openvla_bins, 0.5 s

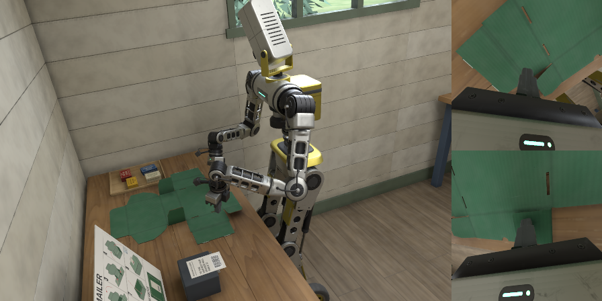R -52 148 1643, -2 100 6, -35 -6 93, 0. L -32 237 1374, -2 78 63, 48 -55 69, 0. Base. Camera 892, -10 -89 -45

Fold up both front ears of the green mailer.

128 128 128 128 128 128 0 159 130 126 140 66 99 0 128 128 128
